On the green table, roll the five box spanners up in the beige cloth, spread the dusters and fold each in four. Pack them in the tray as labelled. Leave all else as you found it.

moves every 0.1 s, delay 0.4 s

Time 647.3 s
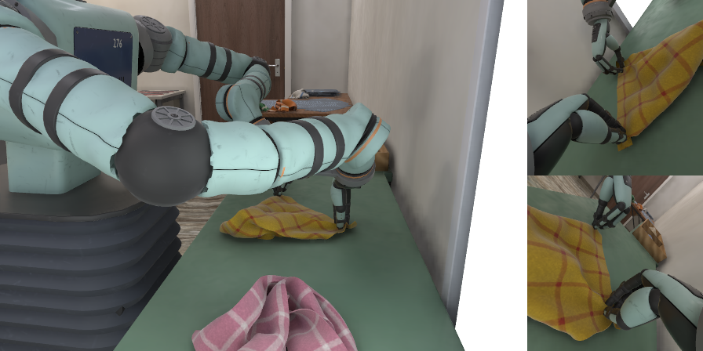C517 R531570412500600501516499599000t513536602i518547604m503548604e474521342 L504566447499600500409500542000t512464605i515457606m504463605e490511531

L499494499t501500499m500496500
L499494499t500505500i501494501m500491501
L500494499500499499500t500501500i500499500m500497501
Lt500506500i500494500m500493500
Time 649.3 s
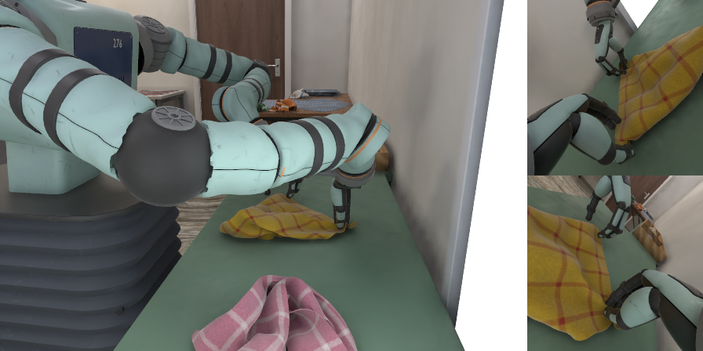C517 R531570412500600501516499599000t513536602i518547604m503548604e474521342 L505567446503600498408504539036t513485605i518436606m503436605e490514529

hold
Lt500497500i500503500m500501500
Lt500492499i500506499m500503499
Lt500499500i500501500m500501500
Lt500496499i500503499m500502499
Lt500500501i500502500m500502500
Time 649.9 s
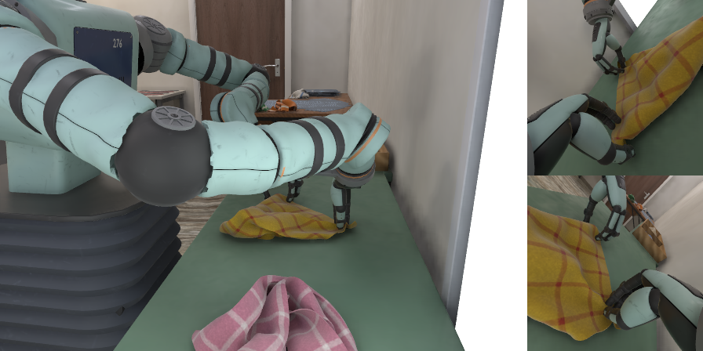C517 R531570412500600501516499599000t513536602i518547604m503548604e474521342 L505568445505600498408505539035t513484605i518437606m503436605e490515529

L499499500t500499500i500501500m500500501
Lt500494499i500504500m500502500
Lt501487497i500508498m500505499
Lt501486496i500510497m500506498
Li500507498m500505499
Lt500494498i500505499
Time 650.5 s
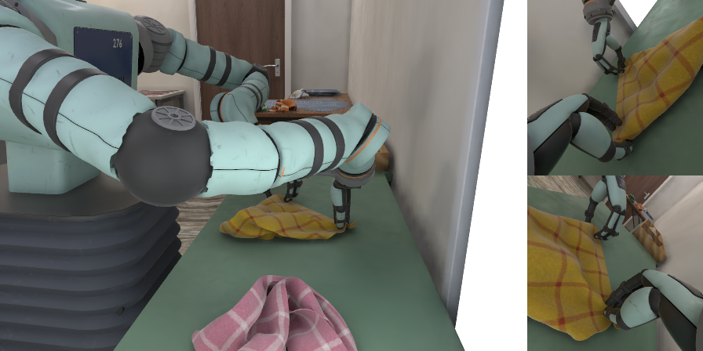C517 R531570412500600501516499599000t513536602i518547604m503548604e474521342 L505568445505600498408505539023t513477604i518443605m503440605e490515529

Lm500502500
Lt500496499i499505499m500503500
hold
L499500500t501495499i499506499
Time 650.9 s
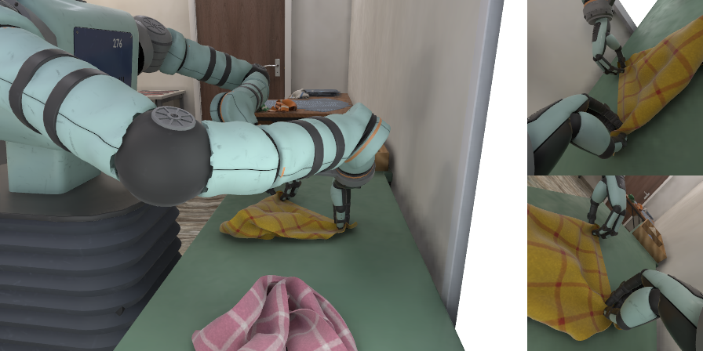C517 R531570412500600501516499599000t513536602i518547604m503548604e474521342 L505568445505600498408506539006t513466601i518450604m503447604e490515529

L499500500500501501500m500503500
Lt501494498i500506498
L499499500500500500500i500507498m500503499
Lt501493498
R499501499 Li500507498
Lm500502499
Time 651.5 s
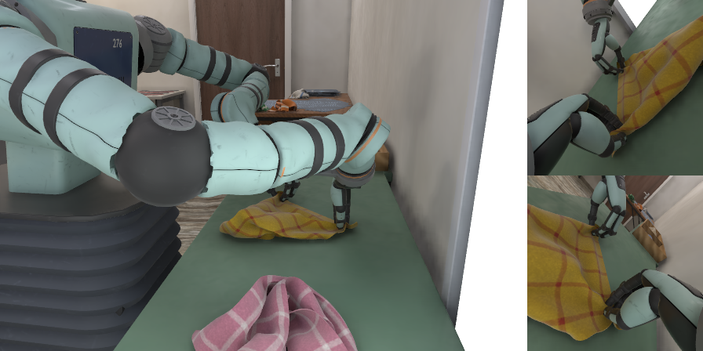C517 R531570412500600501516499599000t513536602i518547604m503548604e474521342 L505569445505600498408505539003t513466602i517451604m503449604e490515529

Li500508498
Lm500503500
Lt501493498
Li499508497
Lt501492497i499509497m500503499
L499500501
Lt501492497
hold
L499499500t501492497m500503499
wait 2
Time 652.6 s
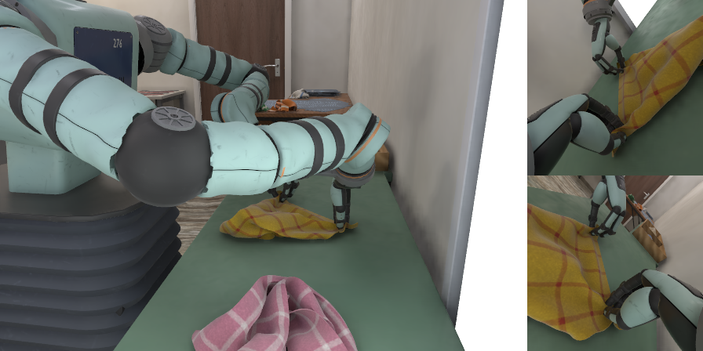C517 R531570412500600501516499599000t513536602i518547604m503548604e474521341 L505569445505600498408505539001t513464602i518451605m503451604e490515529

hold
R499495499499500500500 L499494500i499510496
R499489499 L499489500
R499485500 L499487500t501492497
R498485501 L498486500
R498485500 L499486499
R499484499 L499485500e504488500
R496479499499502500500 L499480502500503500500e503481504
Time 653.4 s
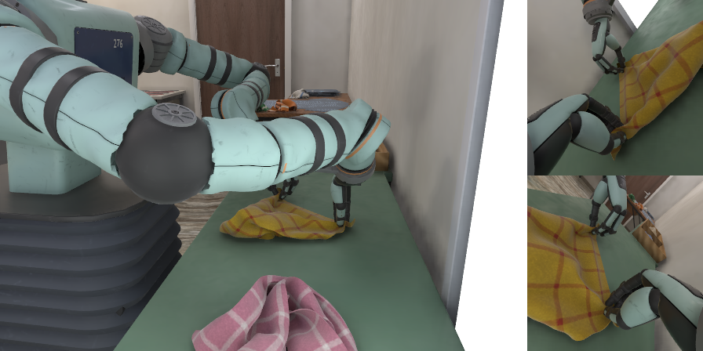C517 R531567412500600500516500599000t513536602i518547604m503547603e475519341 L505566445504600498408505539000t513464602i517452605m503452604e490513529

R492473499500506500500 L500474504501507500500
R490471498500508500500 L500471505501508501500
R490471497500507500500 L499470504500507501500
R490471498500507500500 L500470504500507500500
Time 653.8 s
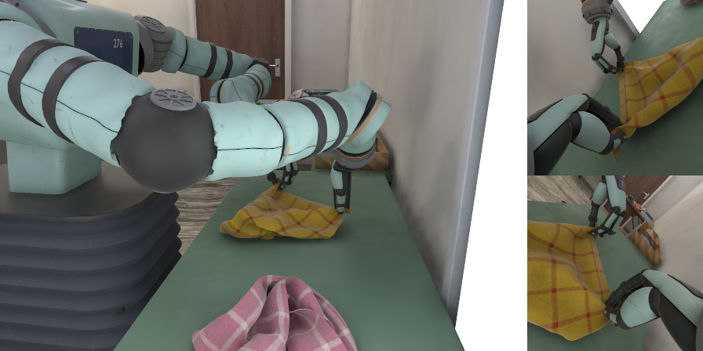C517 R531560412500600499517500599000t513536602i518547604m503547603e476515339 L505560446505600498408505540000t513464602i517452605m503452604e492507530

R490471498500508500500 L500471505501508501500
R488472499500509500500 L500473505501508501500
R486473499500510501500 L500473505501509501500
R485474499500510501500 L500474505501510501500
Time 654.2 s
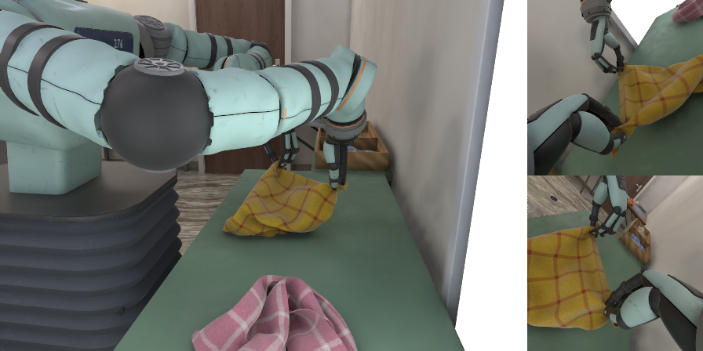C517 R527548411501600499527501596000t513536602i518547604m503547603e475507333 L505548448504600498413504550000t513464602i517452605m503452604e490496535

R485474500500510500500 L500474505501509501500
R485474500500510500500 L500474505501509501500
R485474499500510500500 L500474505500510501500
R485474499500510500500 L500473505500510501500
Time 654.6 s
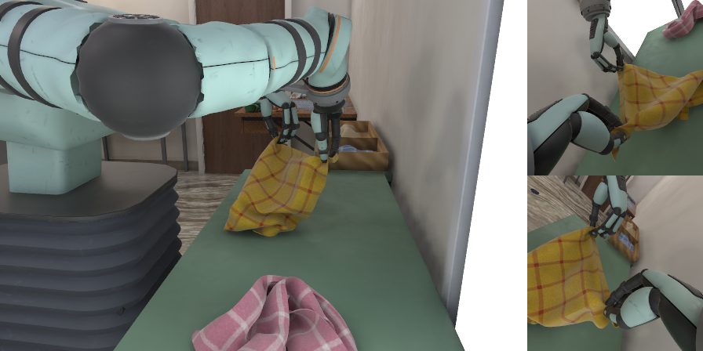C517 R522536411500600499541501591000t513536602i518547604m503547603e473498328 L505536450502600499421502561000t513464602i517452605m503452604e486486540

R485474500500510501500 L500474505501509501500
R485477501500509501500 L499477504501508501500
R485480502500508500500 L498480503500507500500
R485481502500507500500 L497480503500506500500
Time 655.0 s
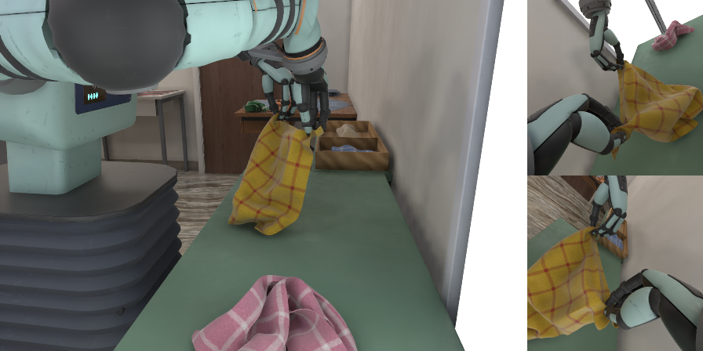C517 R515525411501600499555501583000t513536602i518547604m503547603e471489325 L505525452501600499431501573000t513464602i517452605m503452604e481479544

R485481502500507500500 L497481504500506500500
R485481502500507500500 L497481504500507500500
R484480503500507500500 L496481503500507500500
R485480502500507500500 L497480503500507500500
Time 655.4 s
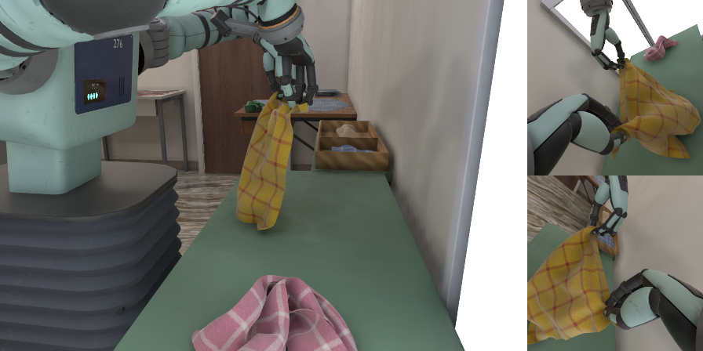C517 R509516411500600499566501575000t513536602i518547604m503547603e470480324 L505515454500600500440500580000t513464602i517452605m503452604e478474546

R486482502500507500500 L497481503500506500500
R487485502500506501500 L497485502500504500500
R489489502500504501500 L497489501500503500500
R490491502500503500500 L497490501500503500500
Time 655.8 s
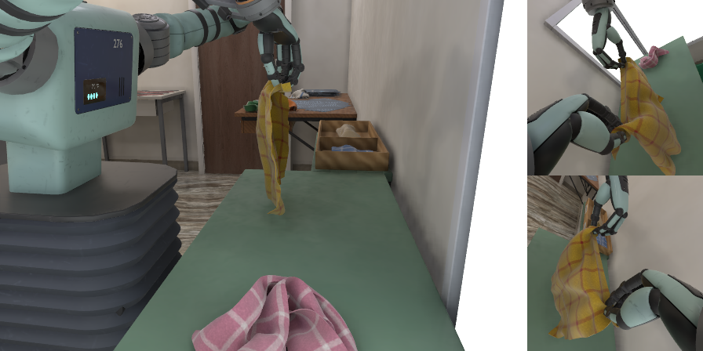C517 R502506412501600499575500566000t513536602i518547604m503547603e468471325 L504506456500600500451500587000t513464602i517452605m503452604e475471547

R491491502500503500500 L498491501
R494493501 L498494501501501500500
hold
L499499500500500500500
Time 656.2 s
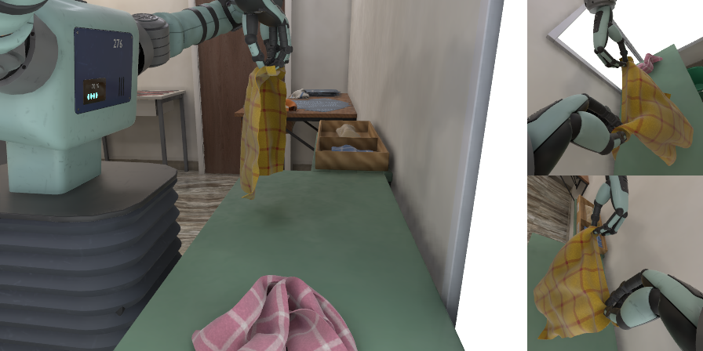C517 R497501414500600499580500560000t513536602i518547604m503547603e467465326 L503501457500600500456500590000t513464602i517452605m503452604e474470548

R499499499 L499499499
hold
hold
hold
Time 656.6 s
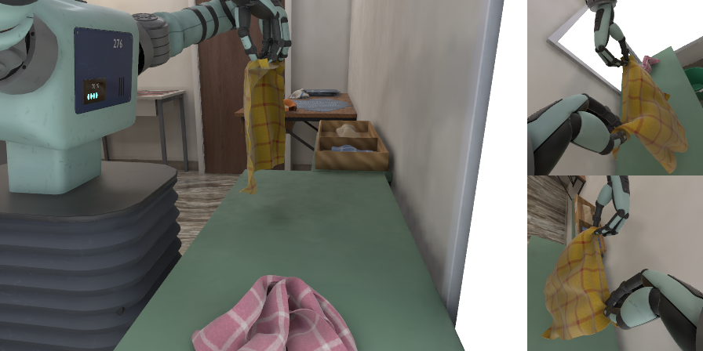C517 R496500414500600499581501559000t513536602i518547604m503547603e467463327 L503499457500600500457500590000t513464602i517452605m503452604e474469548

hold
hold
hold
hold
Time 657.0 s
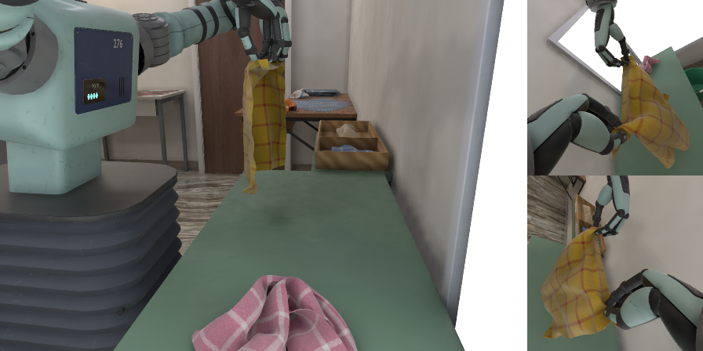C517 R496500414500600499581501559000t513536602i518547604m503547603e467463327 L503499457500600500456500590000t513464602i517452605m503452604e474469548

hold
hold
hold
hold
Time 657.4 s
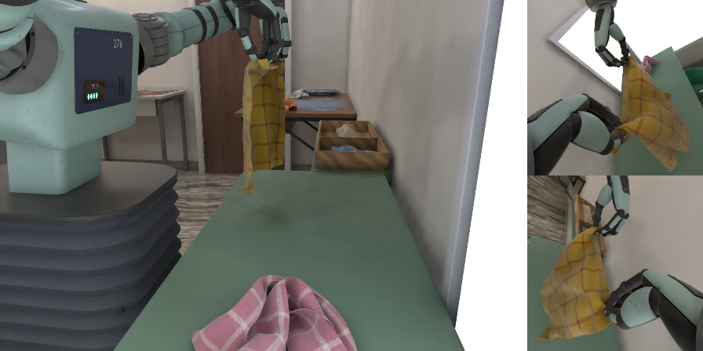C517 R496500414500600499581501559000t513536602i518547604m503547603e467463327 L503499457500600500456500590000t513464602i517452605m503452604e474469548

hold
hold
hold
hold
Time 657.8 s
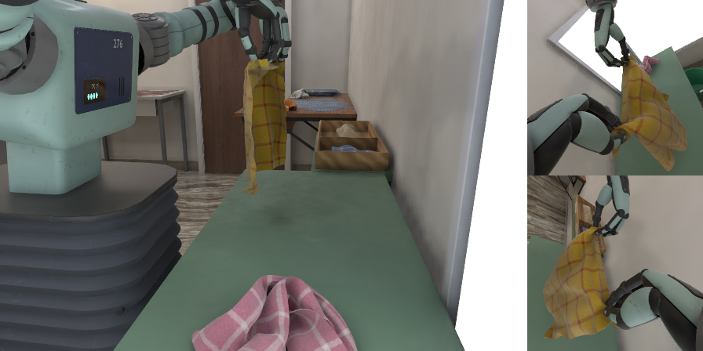C517 R496500414500600499581501559000t513536602i518547604m503547603e467463327 L503499457500600500456500590000t513464602i517452605m503452604e474469548

hold
hold
hold
hold
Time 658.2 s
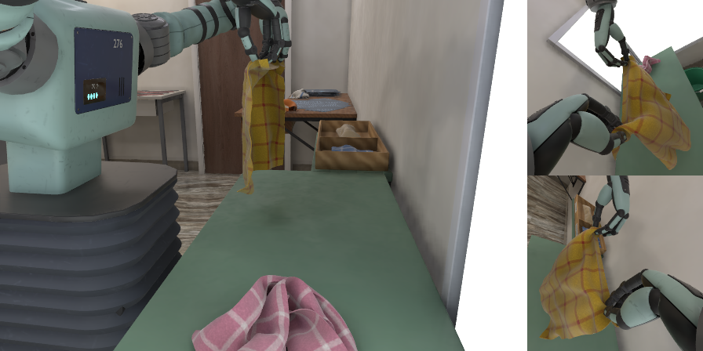C517 R496500414500600499581501559000t513536602i518547604m503547603e467463327 L503499457500600500456500590000t513464602i517452605m503452604e474469548

hold
hold
hold
hold
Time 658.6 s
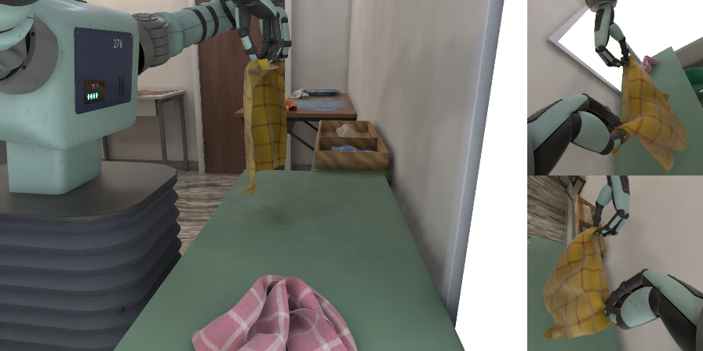C517 R496500414500600499581501559000t513536602i518547604m503547603e467463327 L503499457500600500456500590000t513464602i517452605m503452604e474469548

hold
hold
hold
hold
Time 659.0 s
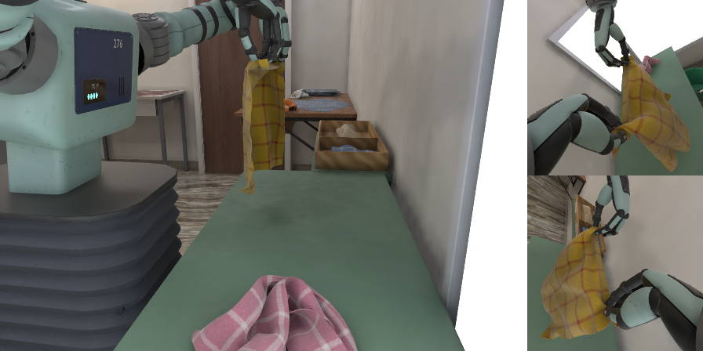C517 R496500414500600499581501559000t513536602i518547604m503547603e467463327 L503499457500600500456500590000t513464602i517452605m503452604e474469548

hold
hold
hold
hold
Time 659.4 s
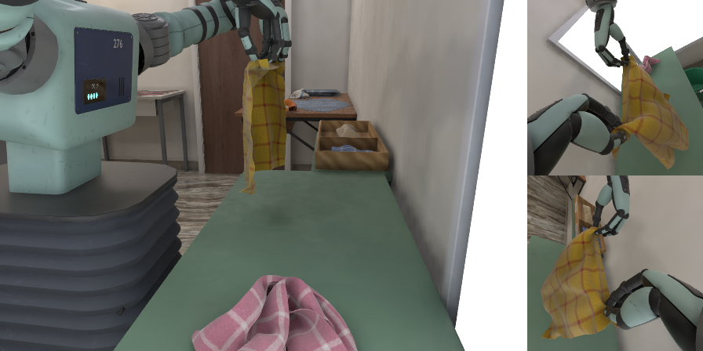C517 R496500414500600499581501559000t513536602i518547604m503547603e467463327 L503499457500600500456500590000t513464602i517452605m503452604e474469548

hold
hold
hold
hold
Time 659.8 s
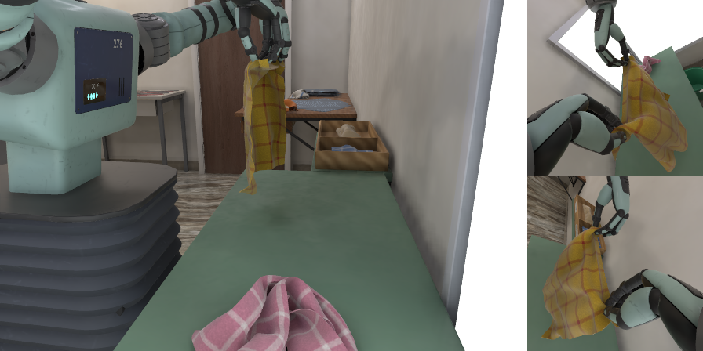C517 R496500414500600499581501559000t513536602i518547604m503547603e467463327 L503499457500600500456500590000t513464602i517452605m503452604e474469548

hold
hold
R495504500 L495504501500496500500
R492509500501500500500 L492509501500493500500
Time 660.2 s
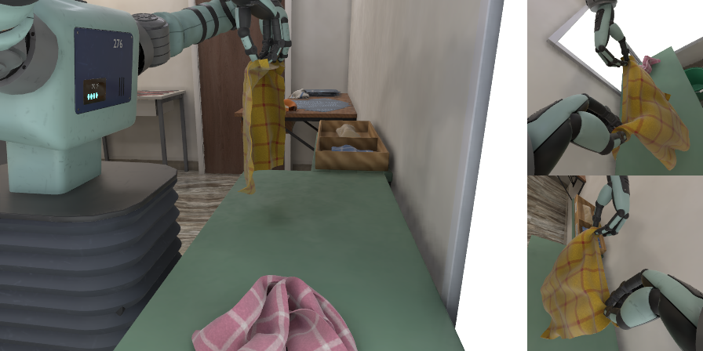C517 R496500414500600499581501559000t513536602i518547604m503547603e467463327 L503499457500600500456500590000t513464602i517452605m503452604e474469548

R491510500 L491510501500492500500
R491510500 L491510501500491500500
R491510500 L492511501500491500500
R492510500 L492510501500492500500
R493508500 L493508501500493500500
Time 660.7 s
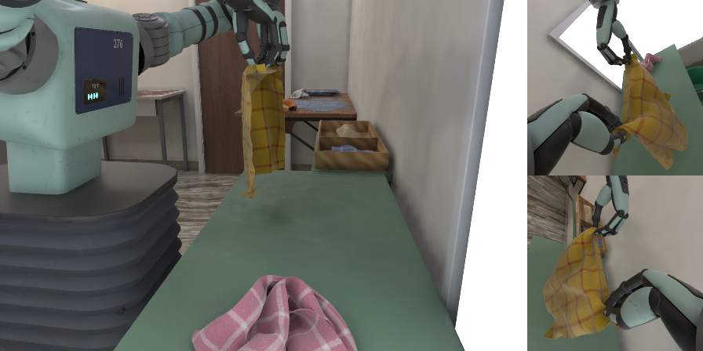C517 R494503414500600500581500559000t513536602i518547604m503547603e467465326 L501503458500600500449500586000t513464602i517452605m503452604e472469549

R494506500 L493508499501496500500e507509497
R494505499501500500500e501501500 L493507498502497501500e523541494
R496504499e501505499 L497503501500496500500e522554495
Re502506500 Le509534498
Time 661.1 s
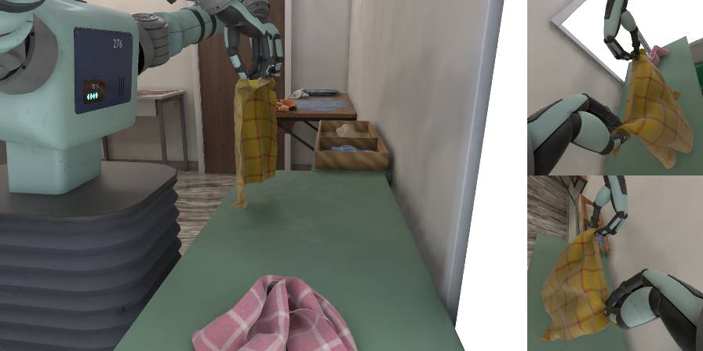C517 R491508415500600500581500559000t513536602i518547604m503547603e468466326 L498508458500600500439500579000t513464602i517452605m503452604e471469550

R498499500 L499499501500499500500e504512499
Le502503499
hold
hold
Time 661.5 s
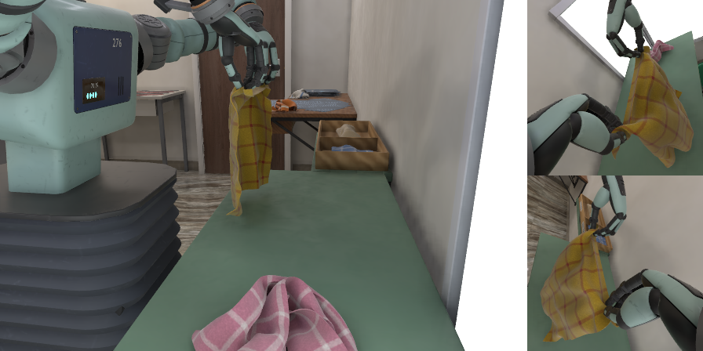C517 R490510414500600501581500559000t513536602i518547604m503547603e468468326 L496510458500600500435500576000t513464602i517452605m503452604e477484548

hold
hold
hold
hold
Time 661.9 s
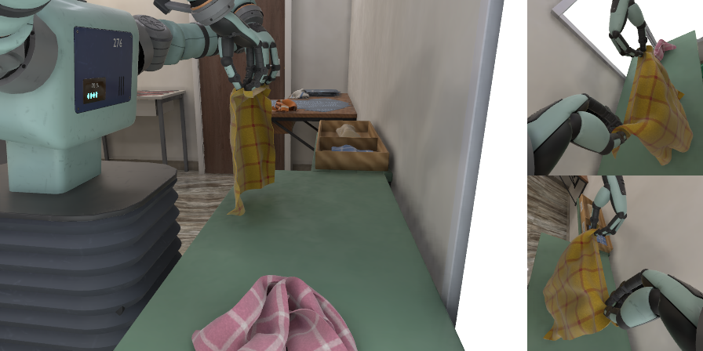C517 R489510415500600501581500559000t513536602i518547604m503547603e468468326 L496510458499600500435500576000t513464602i517452605m503452604e478485548

hold
hold
hold
hold
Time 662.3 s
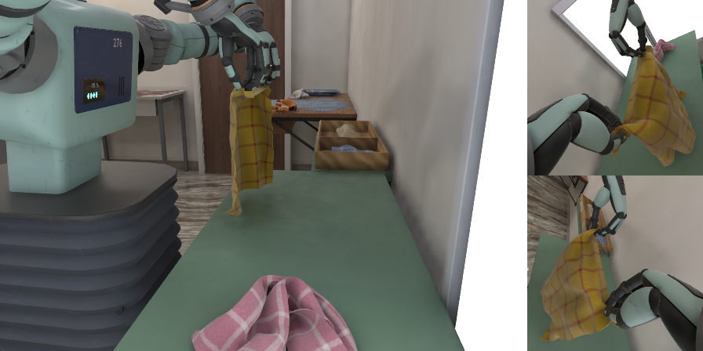C517 R489510415500600501581500559000t513536602i518547604m503547603e468468326 L496510458499600500435500576000t513464602i517452605m503452604e478485548

hold
hold
hold
hold
hold
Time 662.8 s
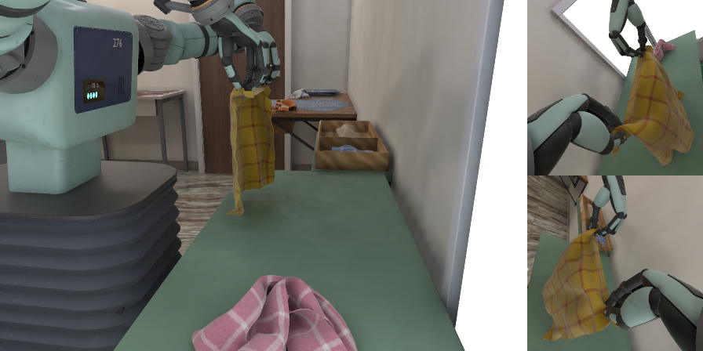C517 R489510415500600501581500559000t513536602i518547604m503547603e468468326 L496510458499600500435500576000t513464602i517452605m503452604e478485548

hold
R501503499 L501503500
R503507498499501500500 L503507500500501499500
R504509498 L503508499
R504509498 L504508499
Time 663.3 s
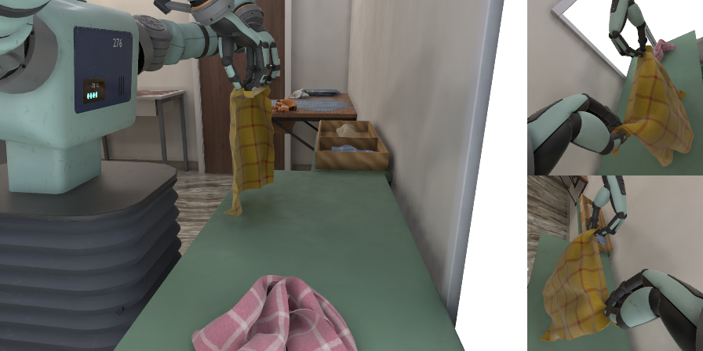C517 R489510415500600501581500559000t513536602i518547604m503547603e468468326 L496510458499600500435500576000t513464602i517452605m503452604e478485548

R508506497 L508506498500501500500
R513503495 L513504496
R515503494 L515503495
R515503494 L515503495500501499500
